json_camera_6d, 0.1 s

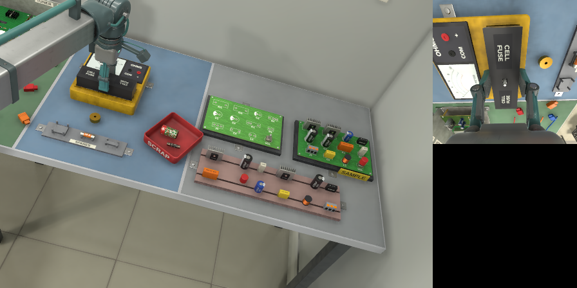R -297 -176 1149, -23 62 75, -15 74 -65, 45. Camera 895, 23 -62 -75
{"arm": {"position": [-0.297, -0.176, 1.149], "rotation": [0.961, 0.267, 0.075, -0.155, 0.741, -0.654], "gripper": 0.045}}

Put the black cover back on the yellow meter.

{"arm": {"position": [-0.298, -0.174, 1.152], "rotation": [0.961, 0.267, 0.075, -0.155, 0.740, -0.654], "gripper": 0.039}}
